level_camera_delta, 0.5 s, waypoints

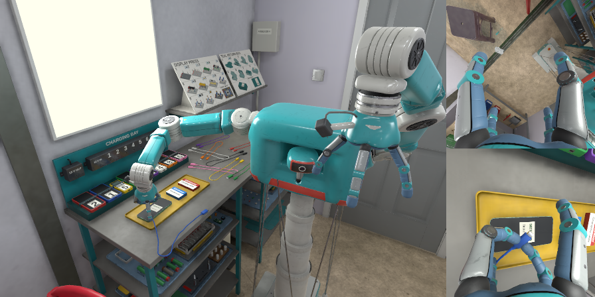R -323 681 932, -12 90 41, 96 -1 29, 7, tips 0 -10 110, 75 0 122, 0 10 110, -76 0 122. L 236 257 412, -1 100 0, -85 -1 53, 126, tips 0 73 123, 73 0 123, 0 -73 123, -73 0 123. Base. Camera 741, -1 42 91, 100 2 0

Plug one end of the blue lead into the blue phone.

R501499501500500500493t500511492i500500500m500484487r500500500 L502499502500500500500m500500500 B529501489
